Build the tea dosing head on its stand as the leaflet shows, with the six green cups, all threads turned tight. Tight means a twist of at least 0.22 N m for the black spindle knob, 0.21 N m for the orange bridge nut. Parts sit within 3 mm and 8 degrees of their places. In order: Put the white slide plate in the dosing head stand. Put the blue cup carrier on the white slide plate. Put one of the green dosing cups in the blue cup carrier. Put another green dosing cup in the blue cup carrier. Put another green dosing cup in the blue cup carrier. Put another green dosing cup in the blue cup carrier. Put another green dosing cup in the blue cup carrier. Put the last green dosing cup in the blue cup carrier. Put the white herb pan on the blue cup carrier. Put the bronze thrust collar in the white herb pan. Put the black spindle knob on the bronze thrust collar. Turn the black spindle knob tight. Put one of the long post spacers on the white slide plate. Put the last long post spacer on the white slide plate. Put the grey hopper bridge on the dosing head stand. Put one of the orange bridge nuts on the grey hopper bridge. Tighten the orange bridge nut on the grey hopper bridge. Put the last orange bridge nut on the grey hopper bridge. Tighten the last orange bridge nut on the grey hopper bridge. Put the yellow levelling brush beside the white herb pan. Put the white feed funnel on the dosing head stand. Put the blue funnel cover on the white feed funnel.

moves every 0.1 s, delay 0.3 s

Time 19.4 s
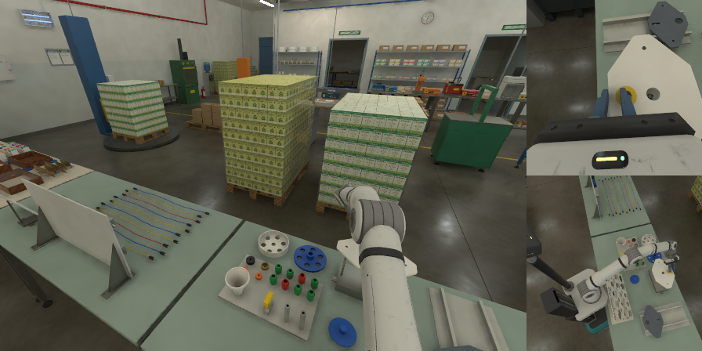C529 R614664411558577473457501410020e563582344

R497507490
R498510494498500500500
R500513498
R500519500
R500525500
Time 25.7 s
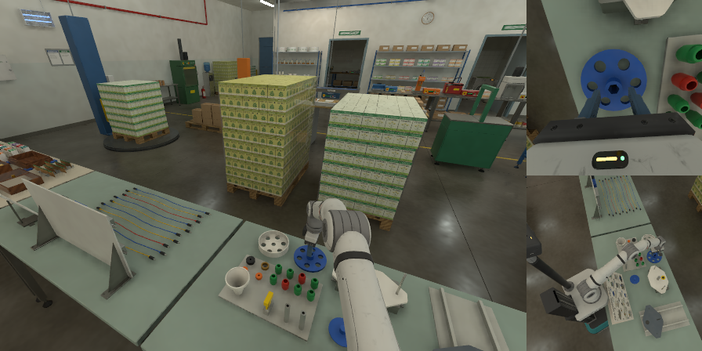C529 R555697431500600500457500410050e550593350

R500519501
R500516500
R500511500
R500505499
hold
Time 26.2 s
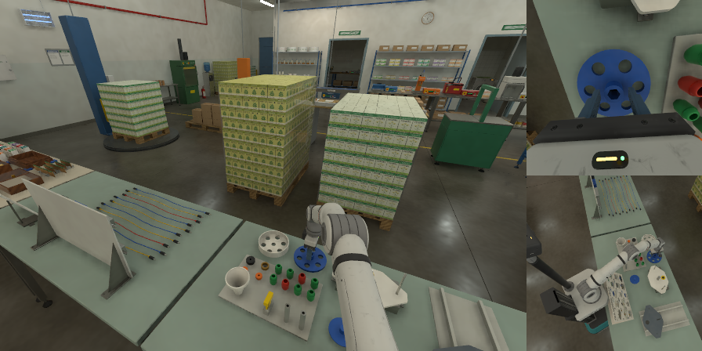C529 R555705431500600500457500410050e550599352

hold
R500499500500500501460
R500500500500500501460
R500500500500500500460
R500500500500500499460
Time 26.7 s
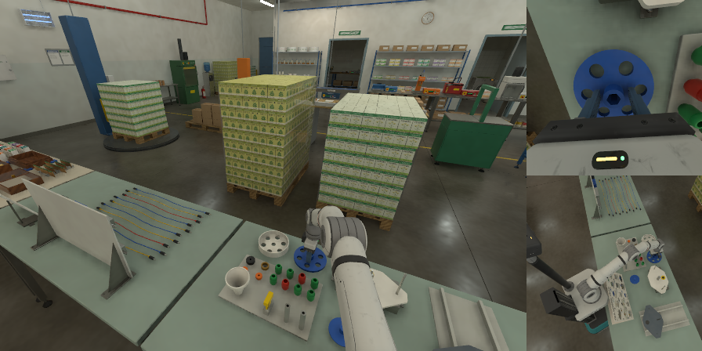C529 R555707431500600500457500410050e550600352

R500499500500500500490
R500500500500500500490
R500499500500500500490
hold
hold
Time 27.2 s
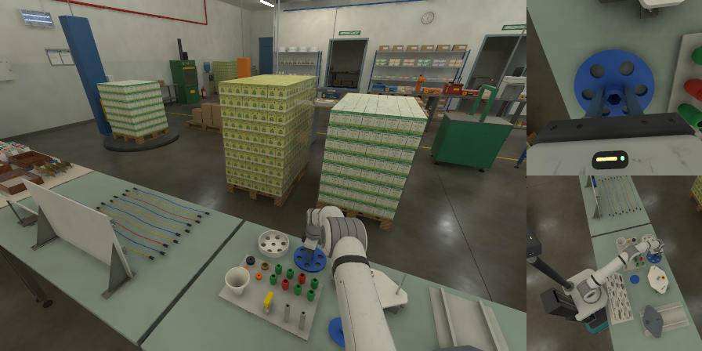C529 R555707431500600500457500410036e551600352

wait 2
R500493499
R500484499
R501471499
R502460498
R504452497500500499500
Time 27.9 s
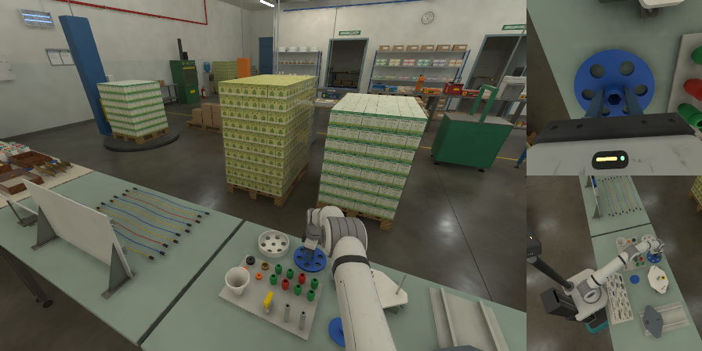C529 R555705431500600500457500410036e550598351

R506449495
R509448492
R512450489
R517453485
R522457482
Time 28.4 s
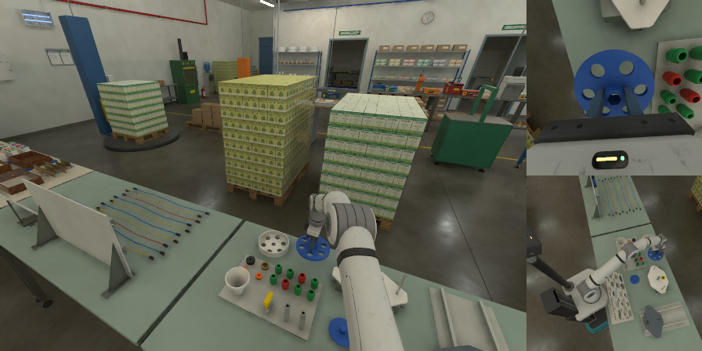C529 R557685429501600500457500410036e551585347

R528464477
R533471473
R535477470
R537480469500500501500
R538482469
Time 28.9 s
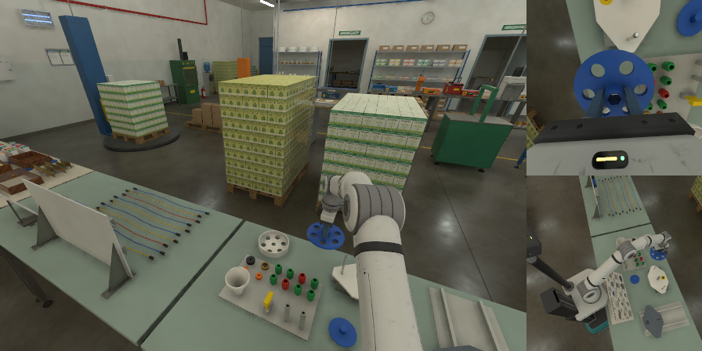C529 R567661421501600500457500410036e556566336

R538483468
R538488468
R538497469
R533515473
R526531478
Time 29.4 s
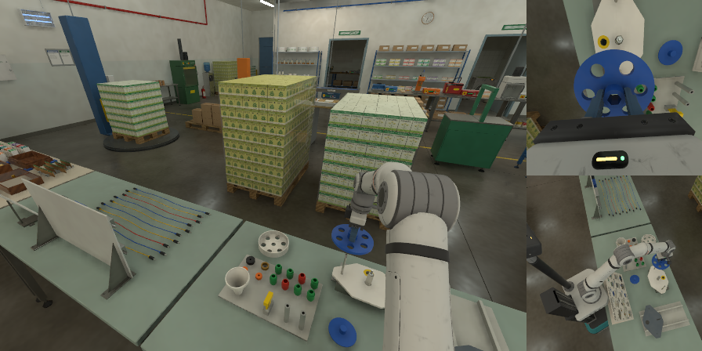C529 R589650403499600501457500410036e566551321

R516539486
R509539492
R503529497
R501518499
R500508499
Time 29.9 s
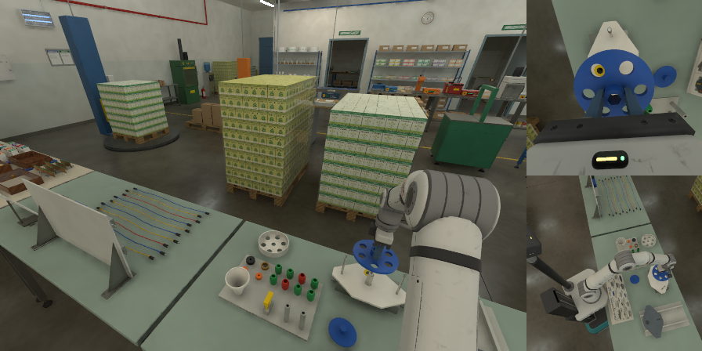C529 R603663391499600500457500410036e574554321

hold
hold
hold
hold
hold
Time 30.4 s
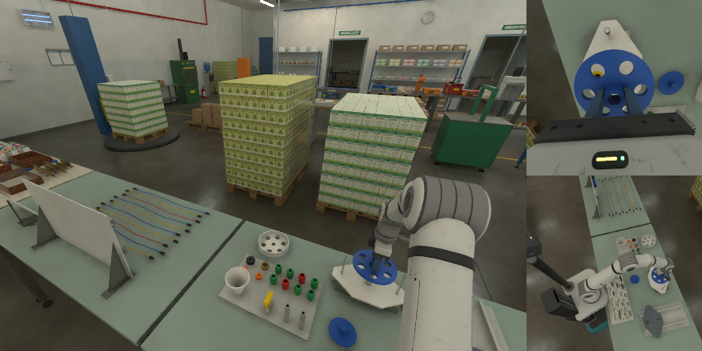C529 R604671391500600500457500410036e575556323

hold
R500505500
R500513501
R500520501
R500523500
R500518499
R500513499
R500515500
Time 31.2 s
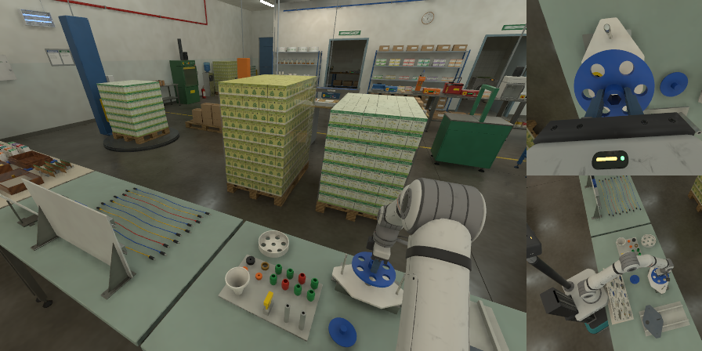C529 R604676391500600500457500410036e575559325

R500521500
R500524500
R500522499
R500516499
R500510500
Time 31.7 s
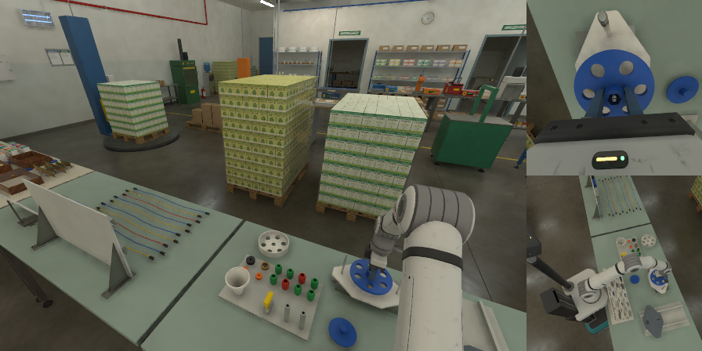C529 R604688391499600500457500410036e578566330

R500504500
hold
hold
R500499499500500500510
R500499499500500500508
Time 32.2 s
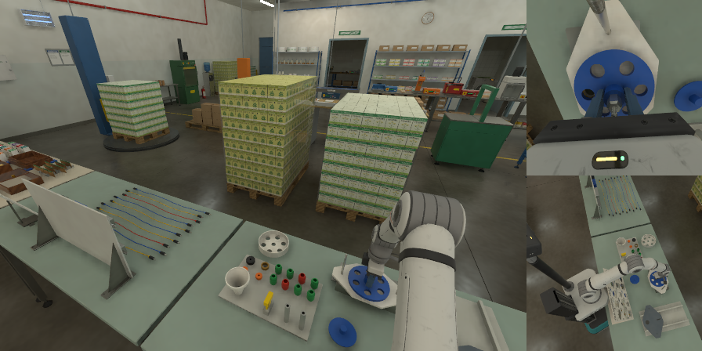C529 R604695391500600500457500410036e579569332

hold
hold
hold
hold
hold
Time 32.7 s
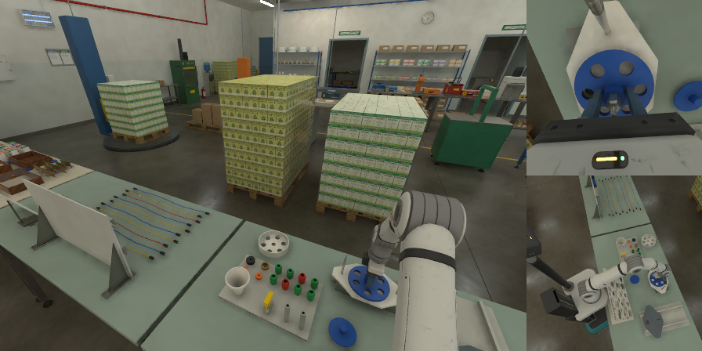C529 R604694391500600500457500410044e579569332

R500494500
R500485500
R498472500
R496461499
R491453500
R484452501500499500496
R474457502500497500500
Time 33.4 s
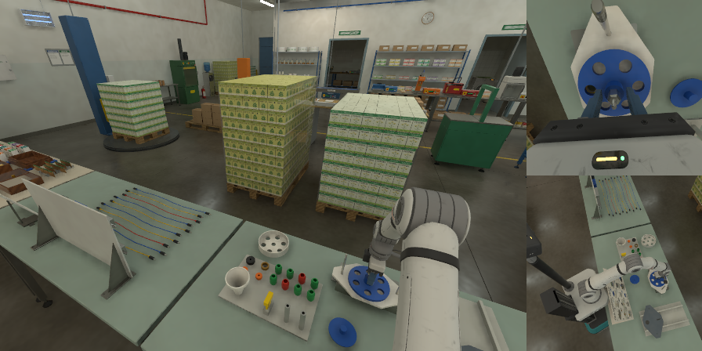C529 R603686391500600500457500410044e576562328

R465465502499495500500
R456479502499492500500
R451492502500491500500
R448502502500491501500
R448507503500491501500
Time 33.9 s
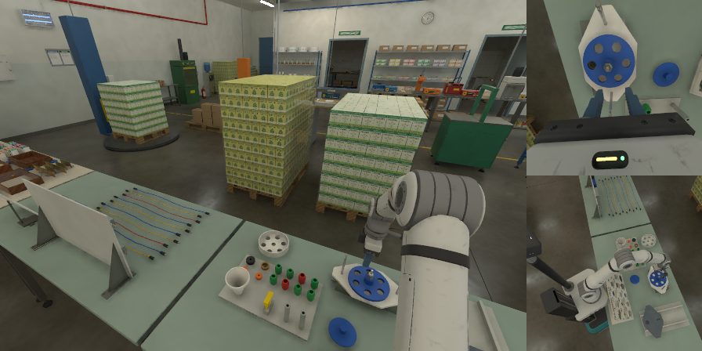C529 R590664392500600500462500407040e565550320

R451517503499491500500
R456526503500491500500
R465536502500494500500
R474542501
R483544501
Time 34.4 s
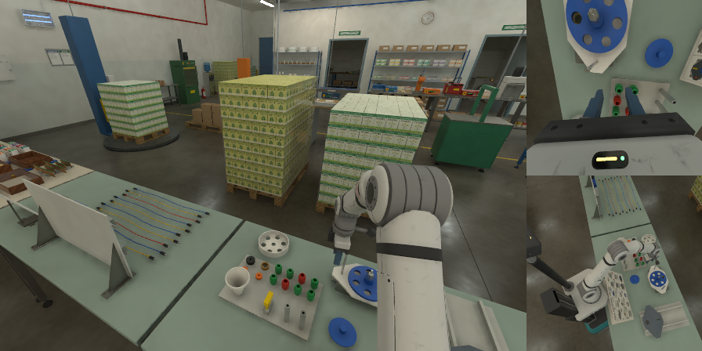C529 R563668393500600500479500402040e553551324

R490541501
R496531500
R499519499
R500508500
hold
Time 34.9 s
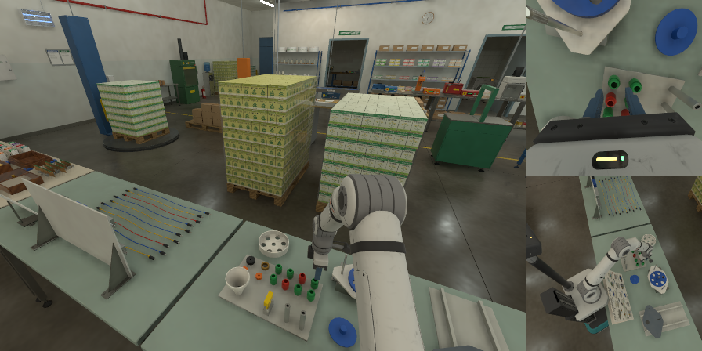C529 R553688393500600499482499402040e549560332

R500500500
hold
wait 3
R500505500
R500512500
R500519500
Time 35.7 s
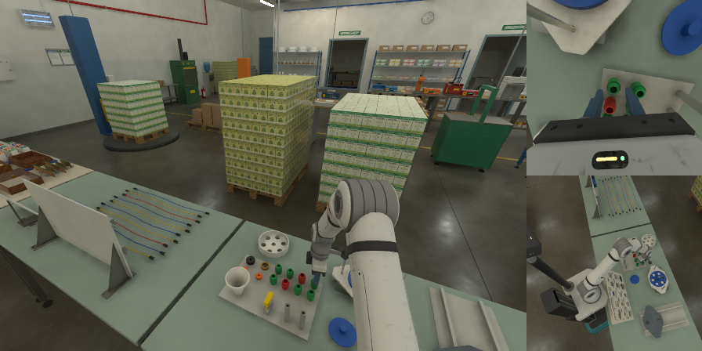C529 R552694393500600500482500402040e549563335

R500521500
R500517499
R500511500
R500505500
hold
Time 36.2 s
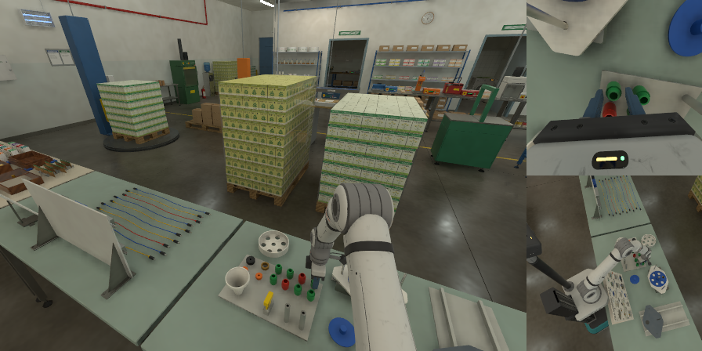C529 R552701393500600500482500402040e549568338

hold
R500500499500500500460
hold
hold
hold
hold
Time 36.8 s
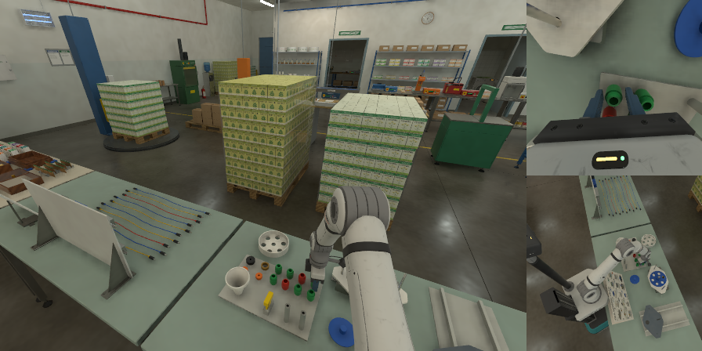C529 R552704393500600500482500402040e549570339

hold
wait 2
R500492500
R500483500
R501469500
R503458500
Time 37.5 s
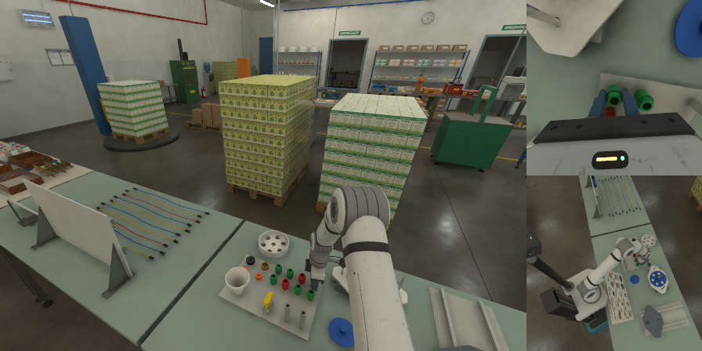C529 R552704393500600500482500402028e549570339

R506450501
R510447501
R516447502
R522450504
R530456506
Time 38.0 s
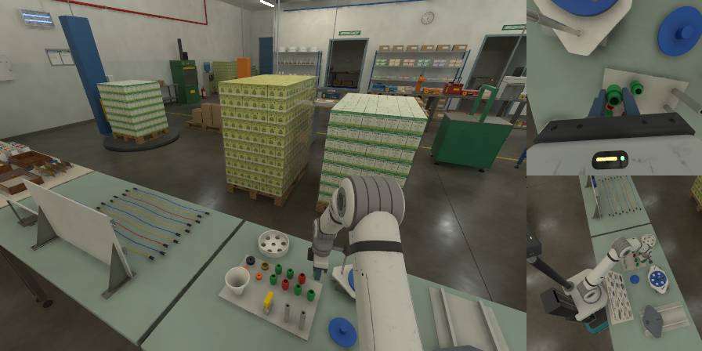C529 R554686393500600500482500402028e550559331

R538463507
R545473508
R550485508
R550501508
R547516508
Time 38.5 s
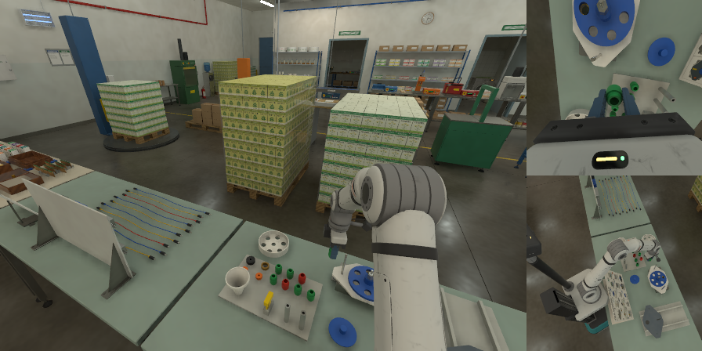C529 R570659396500600500482500402028e558549321

R537533507
R526544505
R515548502
R508546501
R503534500
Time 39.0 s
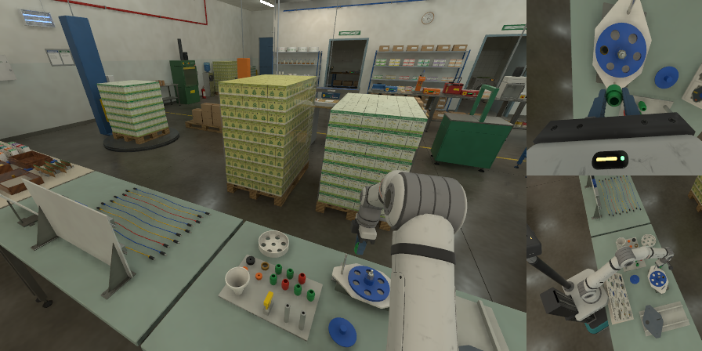C529 R593667401500600499482499402028e570560328

R501521500
R500509499
hold
hold
hold
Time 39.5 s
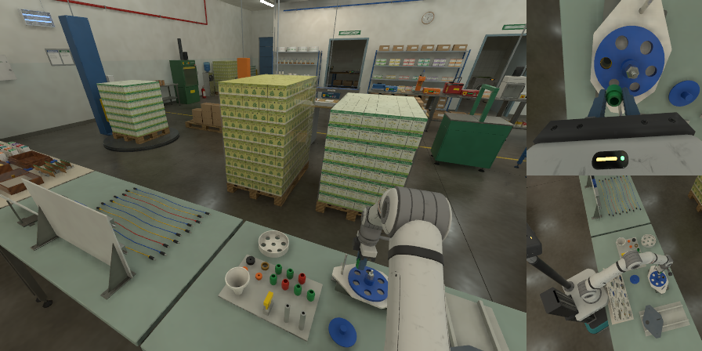C529 R597685401500600500482500402028e573568334

hold
R500500500
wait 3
R499504500
R499508501
R500512501
R500513500
R500511499
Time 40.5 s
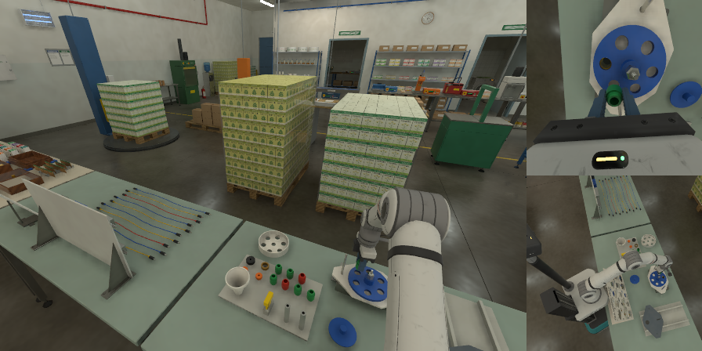C529 R597687401500600500482500402028e573570334

R500508500
R500506500
R500505500
R500503499
hold
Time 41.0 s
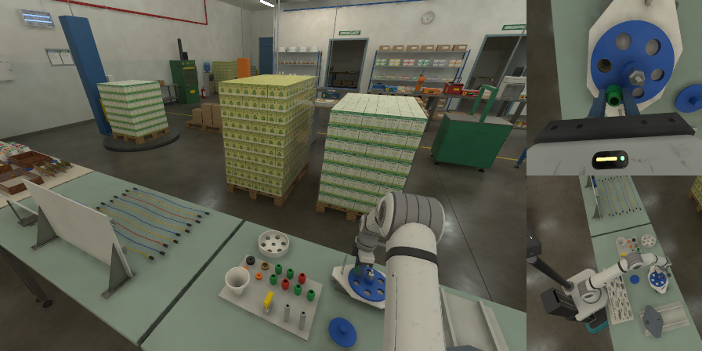C529 R597693401500600500482500402028e574573336

R500500500
hold
R500500500500500500510
R500500499500500500507
hold
hold
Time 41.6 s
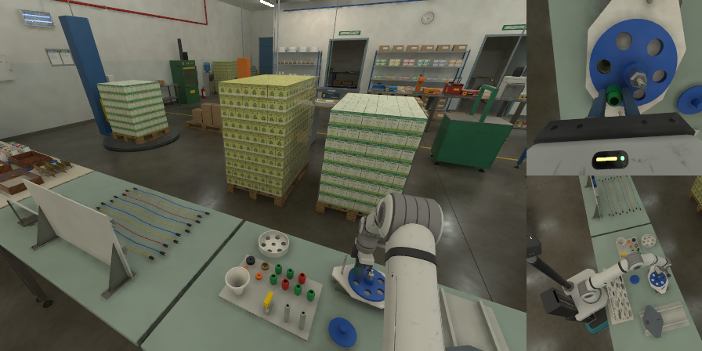C529 R597694401500600500482500402028e574573337

hold
hold
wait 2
R500492500
R500483500
R498470499
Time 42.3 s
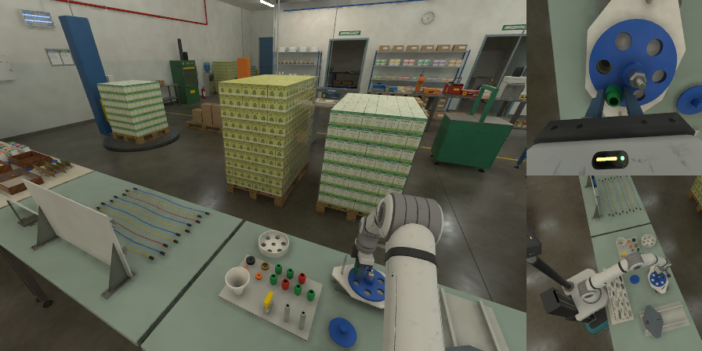C529 R597694401500600500482500402035e574573336

R495458498
R489451495
R483451493500501500505
R476461490500505500500
R470473488500511500500
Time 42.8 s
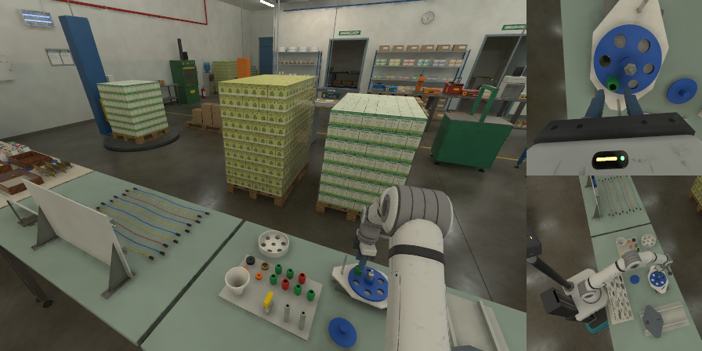C529 R594676400500600500482500402035e570562330

R462487485499515500500
R456498483499516501500
R452507481500516501500
R451511481500516500500
R455515482500517500500
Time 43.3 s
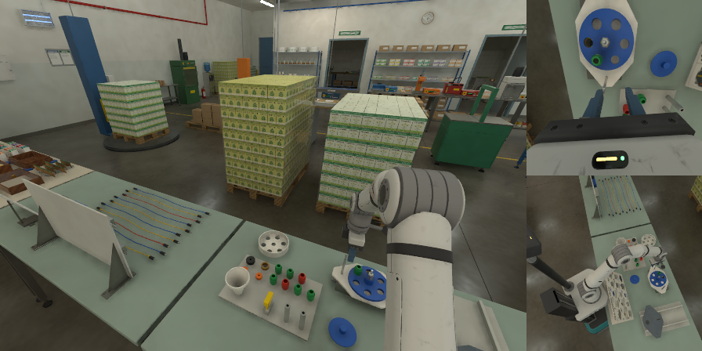C529 R579664394501600500465500406040e562551322

R460520484500517501500
R466529486500513501500
R470536488500507500500
R478541492500503500500
R486542495
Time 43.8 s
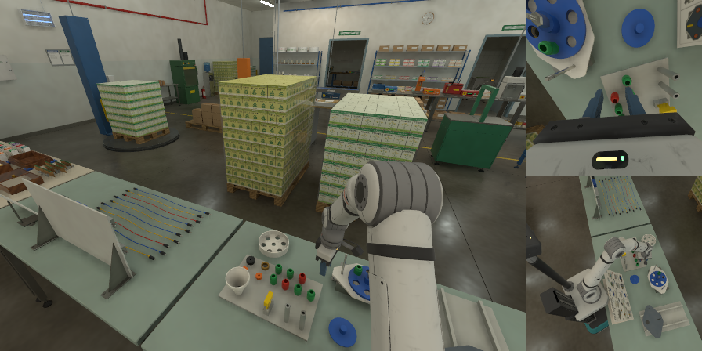C529 R554675384500600500437500422040e549548321

R493534497
R497521498
R500509499
hold
hold
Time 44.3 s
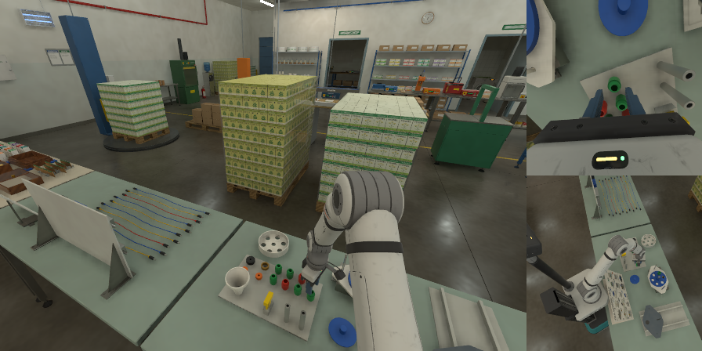C529 R546693381500600500435500424040e546556329

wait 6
R500500500
hold
hold
R500506501
R500513501
R500519500
R500520500
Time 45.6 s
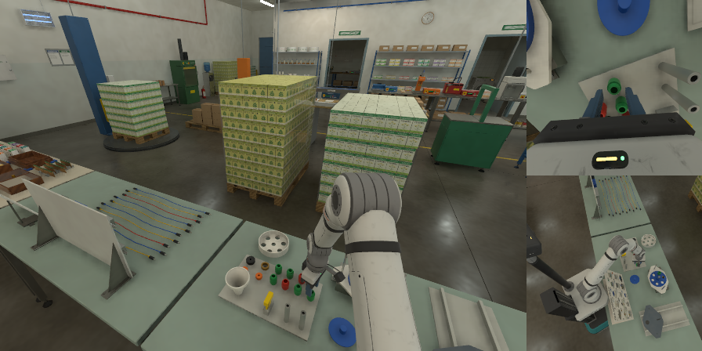C529 R547694381500600500435500424040e546558330

R500517499
R500511500
R500505500
hold
hold
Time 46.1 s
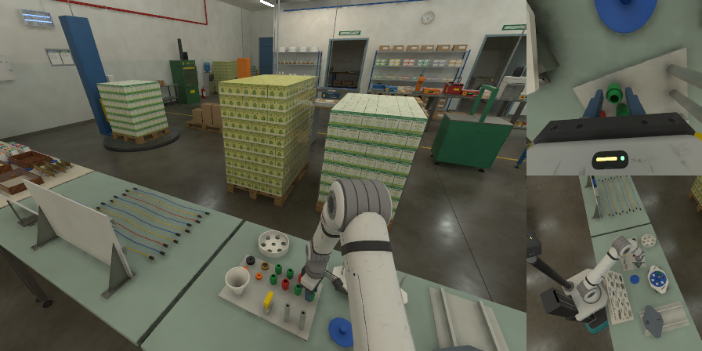C529 R547703381500600500435500424040e546564335

R500500500500500500460
hold
hold
hold
hold
hold
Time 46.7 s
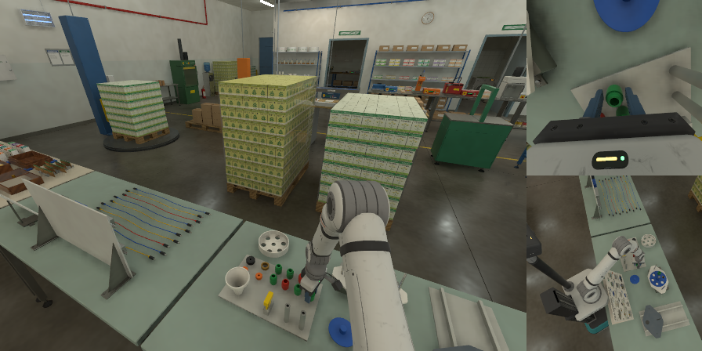C529 R547704381500600500435500424031e546565336

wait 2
R501494500
R504487500
R514478502
R524472504
R533469506
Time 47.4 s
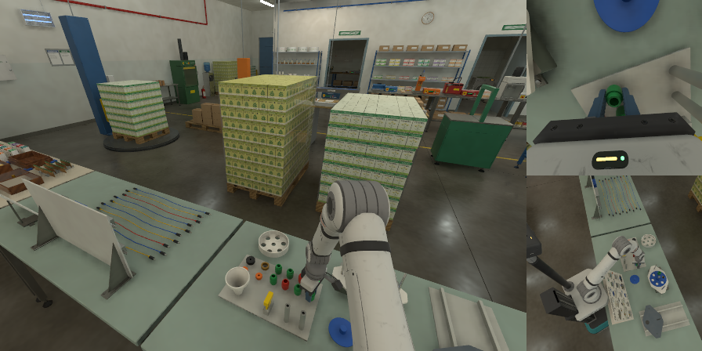C529 R547703381500600500435500424028e546564335

R537468507
R539468508
R540469507
R540469507
R541471508
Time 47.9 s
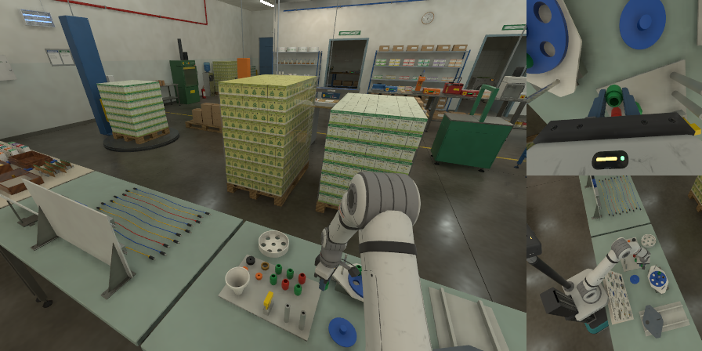C529 R562687384500600500435500424028e556555327

R542483508
R542498508
R531518506
R517531503
R506529502
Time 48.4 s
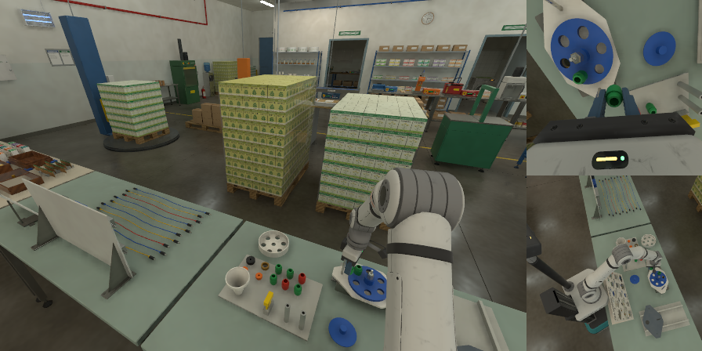C529 R582674388500600500435500424028e564552323

R502518501
R500508500
hold
hold
hold
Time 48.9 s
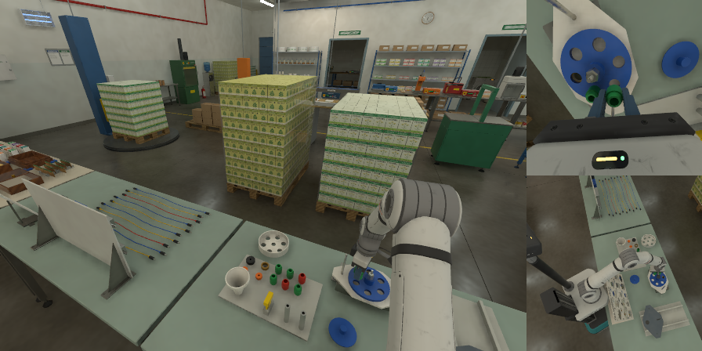C529 R592686390500600500435500424028e570561329

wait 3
R500504499
R500508499
R500512500
R500512500
R500511500
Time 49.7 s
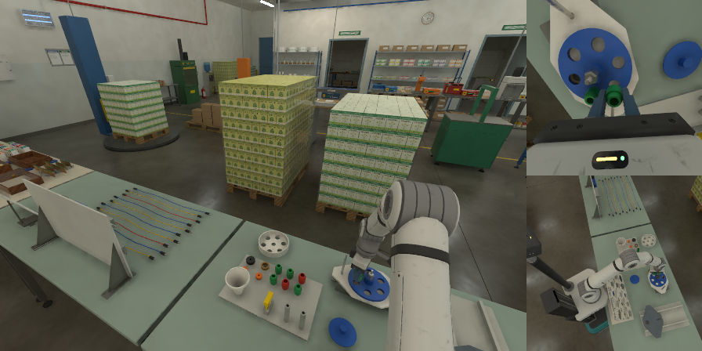C529 R591688390500600500435500424028e570562329

R500508500
R500506500
R500505499
R500503499
hold
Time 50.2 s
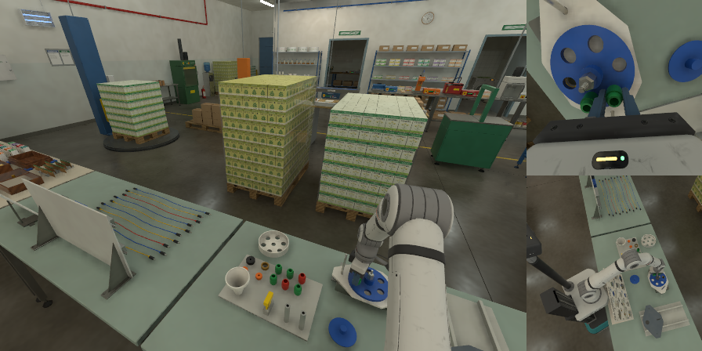C529 R591693390500600500435500424028e571565332

hold
R500500500500500500510
R500500500500500500507
hold
hold
hold
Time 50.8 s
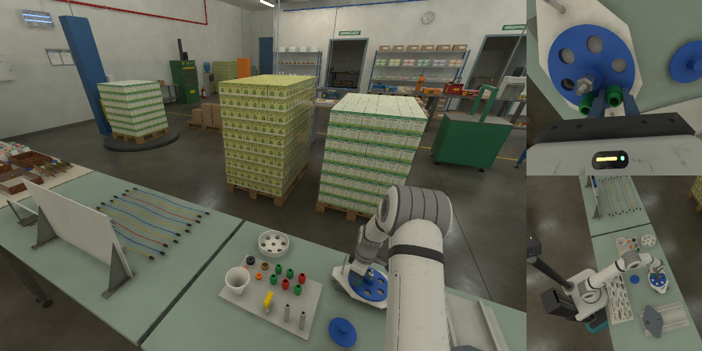C529 R591694390500600500435500424033e572566332

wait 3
R500493500
R499483500
R498469500
R495458500
R488452499
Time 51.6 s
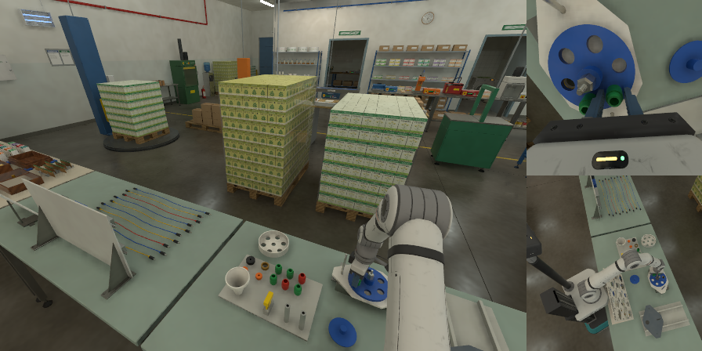C529 R591693390500600500435500424035e571565332

R479453498500499500505
R466467498499496500500
R454484498499492500500
R449503497500491500500
R449514497500492501500
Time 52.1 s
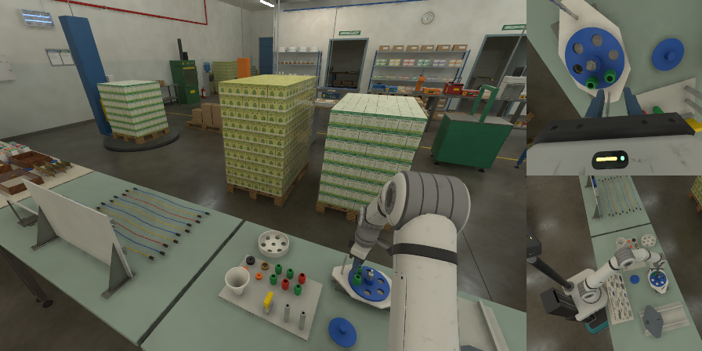C529 R584670390500600501436501423039e563551321

R449520497500493501500
R449522498500493500500
R450524497500492500500
R453527497500491501500
R461531498500494501500
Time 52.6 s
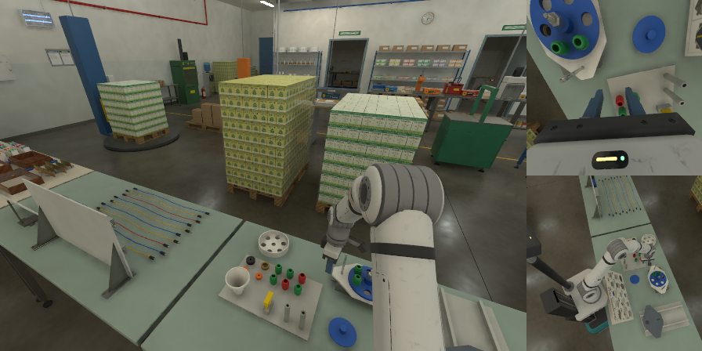C529 R560673388500600500447500415040e552550322

R469533498
R481528499
R492519500
R498509500
hold
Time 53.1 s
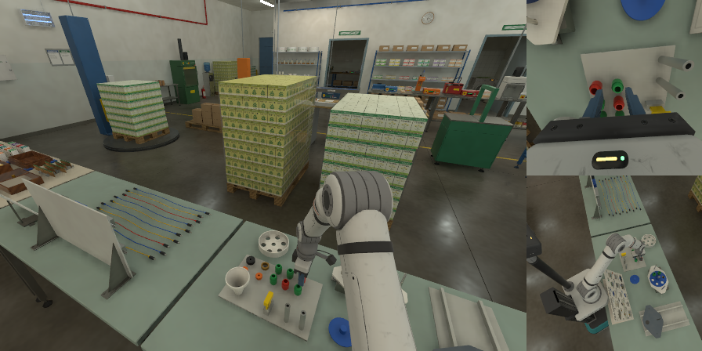C529 R537689387500600500457500410040e540557330

hold
hold
hold
hold
hold
R500505500
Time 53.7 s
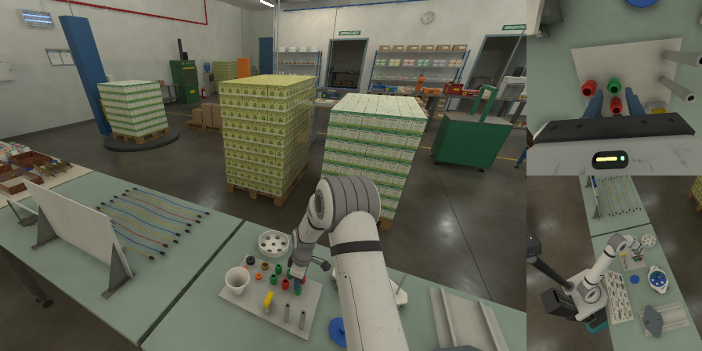C529 R535694387500600500457500410040e539560332

R500512499
R500519500
R500521500
R500517500
R500511500
hold
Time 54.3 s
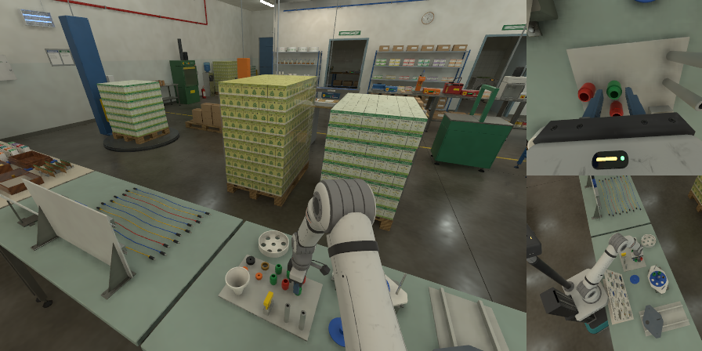C529 R535701386500600500457500410040e539565336

hold
R500500499500500500460
hold
R500500500
hold
